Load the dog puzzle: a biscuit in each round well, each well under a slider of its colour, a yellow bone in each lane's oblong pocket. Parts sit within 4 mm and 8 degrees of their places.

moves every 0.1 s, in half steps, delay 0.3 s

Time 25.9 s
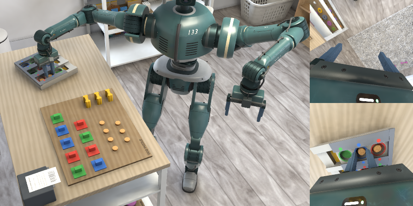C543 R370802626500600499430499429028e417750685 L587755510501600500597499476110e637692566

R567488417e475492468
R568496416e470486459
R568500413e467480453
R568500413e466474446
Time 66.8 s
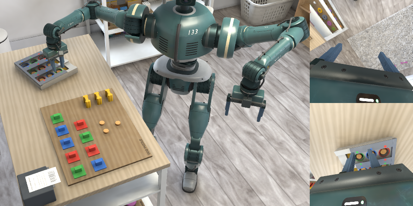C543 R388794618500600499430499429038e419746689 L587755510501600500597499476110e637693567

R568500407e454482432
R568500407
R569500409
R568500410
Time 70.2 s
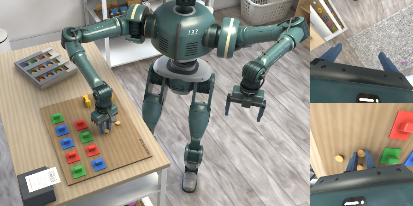C543 R451807535500600500430500429023e412728595 L587755510501600500597499476110e637693567

R455434543
R435452560
R423474570500500500500
R419492575
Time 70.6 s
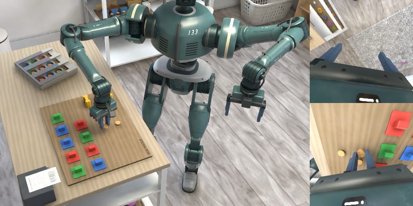C543 R448798538500600500430499429023e408724602 L587755510501600500597499476110e637693567

R420498576e474512601
R419500578e482512601
R420500576
R419500578
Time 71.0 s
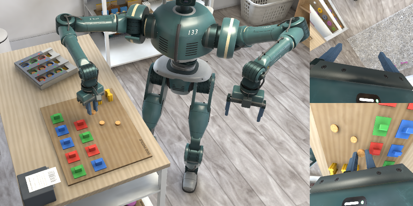C543 R432793553500600499430499429023e400726624 L587755510501600500597499476110e637693567

R419500575
R420500576
R419500578
R418500576
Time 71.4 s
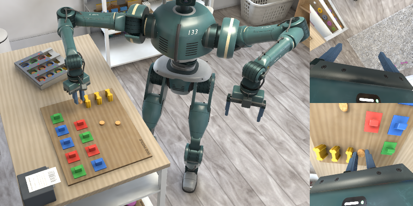C543 R414793569500600499430499428023e399731646 L587755510501600500597499476110e637693567

R419500578
R419500578
R420500576503502500500e521524547
R419500578e521524542
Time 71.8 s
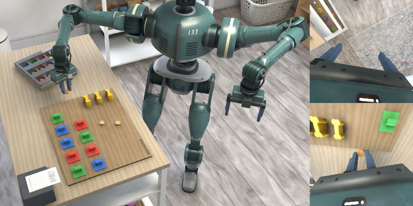C543 R397793585500600499430499428023e403737663 L587755510501600500597499476110e637693567

R420500576501500501500e518516533
R420500576e517510529
R419500578e514506524
R420500576e507508512
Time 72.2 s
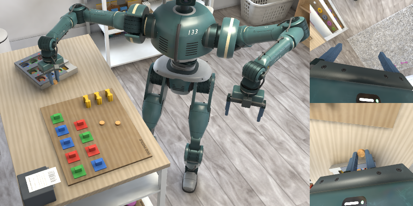C543 R379793602501600499430500429023e408742673 L587755510501600500597499476110e637692567

R420500576
R419498575
R419500575
R420502573e488492483
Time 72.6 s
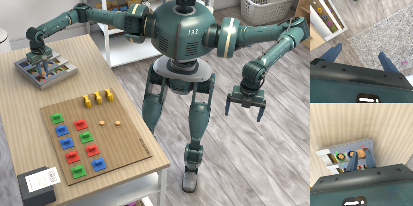C543 R362793618500600499430500429023e410743677 L587755510501600500597499476110e637692567

R422504572e486494476
R429514567501500501500e481490468
R440524556e478488463
R457530537e485494469
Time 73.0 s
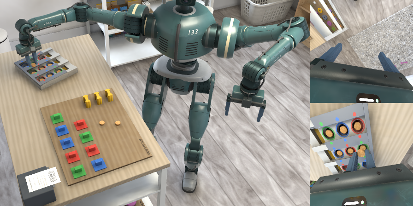C543 R344793634500600499430500429023e408741674 L587755510501600500597499476110e637692567

R476528516
R492518503
hold
R500500500500502500500
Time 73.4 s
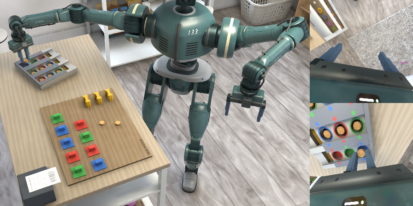C543 R333798645500600500430500429023e405740668 L587755510501600500597499476110e637692567

hold
hold
hold
hold
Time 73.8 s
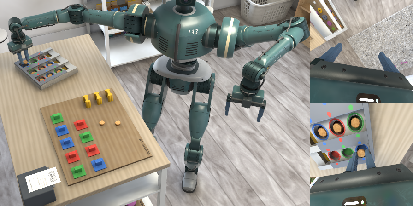C543 R333800645500600500429500429023e405740667 L587755510501600500597499476110e637692567

R499502499
R500502497
hold
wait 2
R499512501
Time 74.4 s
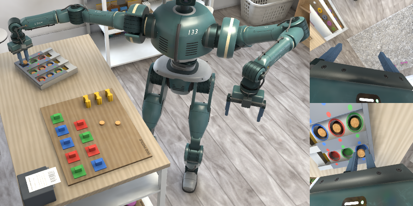C543 R333800644500600500429500429023e405740667 L587755510501600500597499476110e637692566

R499522501499500501500
R497524500
R500520500
hold
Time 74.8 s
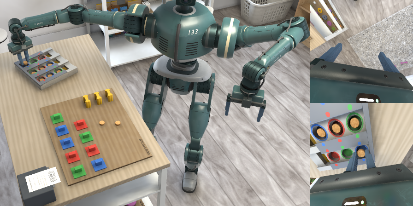C543 R333802645499600500429499429023e405740667 L587755510501600500597499476110e637692566

R500504500
hold
hold
R499500499499500499505
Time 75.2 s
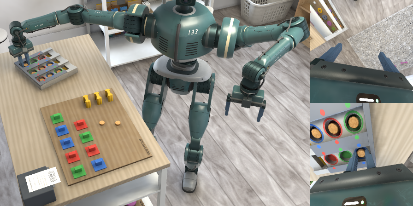C543 R333805645499600499429499429023e405740667 L587755510501600500597499476110e637692566

hold
R500500500500500500500
hold
R500496500
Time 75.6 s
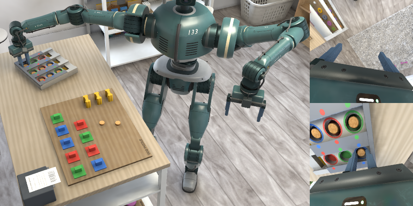C543 R332805645500600499429499429028e404740666 L587755510501600500597499476110e637692566

R501478499
R508460494
R533452473
R559456454500500500510e524514547
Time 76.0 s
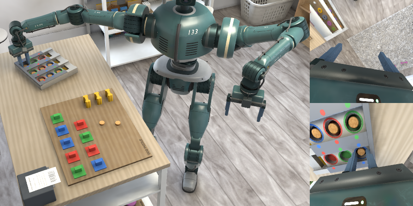C543 R333803644500600499429499429028e405740667 L587755510501600500597499476110e637692566

R576470442e526518546
R584486436e522514537
R588498432e519510529
R588500432e513510518
